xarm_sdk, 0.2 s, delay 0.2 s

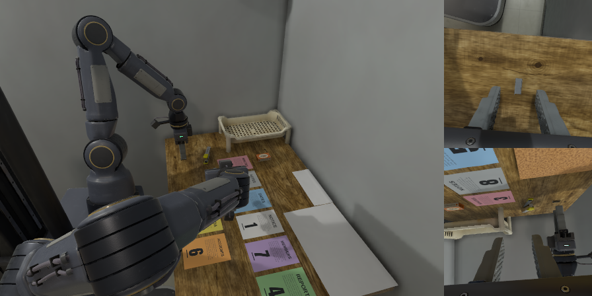R 419 132 1057, -9 87 -48, -100 -10 0, 33. L 268 383 958, 0 0 -100, -17 99 0, 42. Base. Camera 406 -495 1572, 2 82 -57, 100 -4 -3
right.set_servo_cartesian([419.0, 131.5, 1057.0, 179.7, 61.1, -84.6])
right.set_gripper_position(255)
left.set_servo_cartesian([268.2, 382.7, 958.0, 179.7, -0.1, -170.3])
left.set_gripper_position(326)
base.move(0.0, 0.0, 0.0)

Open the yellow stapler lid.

right.set_servo_cartesian([419.3, 131.6, 1056.8, 179.8, 61.0, -84.6])
left.set_servo_cartesian([268.2, 383.0, 933.8, 179.7, 0.0, -170.3])
left.set_gripper_position(148)
base.move(0.1, 0.0, 0.0)
